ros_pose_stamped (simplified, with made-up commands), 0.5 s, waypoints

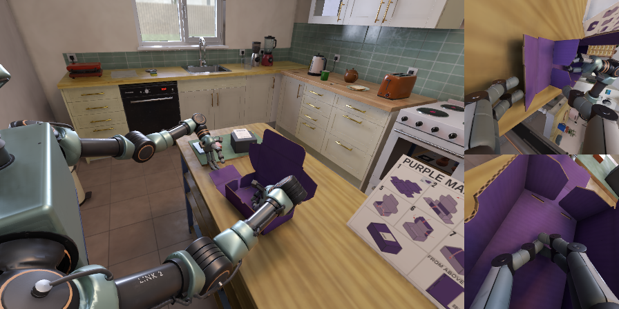R 648 22 872, 6 67 -74, 84 37 41, 0, tips 0 -6 144, 12 2 146, -12 3 145. L 636 263 911, 0 -82 -57, 0 -57 82, 65, tips 0 42 146, 12 -44 146, -12 -37 146. Base. Camera 193 -442 1473, 50 69 -52, 82 -57 3
right_pose: {position: {x: 0.6481, y: 0.0217, z: 0.8720}, orientation: {x: -0.456, y: -0.814, z: -0.331, w: 0.145}}
right_gripper: {position: 0.0000}
right_thumb: {thumb_x: 0.0000, thumb_y: -0.0059, thumb_z: 0.1440}
right_index: {index_x: 0.0115, index_y: 0.0022, index_z: 0.1459}
right_middle: {middle_x: -0.0115, middle_y: 0.0028, middle_z: 0.1447}
left_pose: {position: {x: 0.6356, y: 0.2633, z: 0.9110}, orientation: {x: 0.885, y: 0.002, z: 0.001, w: 0.466}}
left_gripper: {position: 0.0654}
left_thumb: {thumb_x: 0.0000, thumb_y: 0.0419, thumb_z: 0.1456}
left_index: {index_x: 0.0115, index_y: -0.0440, index_z: 0.1464}
left_middle: {middle_x: -0.0115, middle_y: -0.0372, middle_z: 0.1463}
base: {forward: 0.0000, left: 0.0000, turn_left: 0.000}

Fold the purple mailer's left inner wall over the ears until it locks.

right_pose: {position: {x: 0.6462, y: 0.0217, z: 0.8599}, orientation: {x: -0.459, y: -0.813, z: -0.324, w: 0.153}}
right_thumb: {thumb_x: 0.0000, thumb_y: -0.0046, thumb_z: 0.1441}
right_index: {index_x: 0.0115, index_y: 0.0020, index_z: 0.1455}
right_middle: {middle_x: -0.0115, middle_y: 0.0017, middle_z: 0.1462}
left_pose: {position: {x: 0.6330, y: 0.2087, z: 0.9145}, orientation: {x: 0.886, y: 0.003, z: 0.001, w: 0.463}}
left_thumb: {thumb_x: 0.0000, thumb_y: 0.0416, thumb_z: 0.1456}
left_index: {index_x: 0.0115, index_y: -0.0415, index_z: 0.1466}
left_middle: {middle_x: -0.0115, middle_y: -0.0402, middle_z: 0.1463}
